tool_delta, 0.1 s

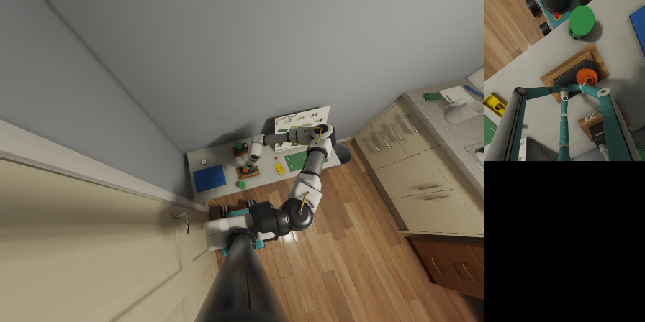R 74 1141 383, 0 100 -1, -67 0 74, 12, tips 0 -12 198, 11 6 200, -11 6 199. Camera 1211, 0 93 36, 100 0 0

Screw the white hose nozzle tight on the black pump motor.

R500500501500500519488t500515494i477487489m522488490
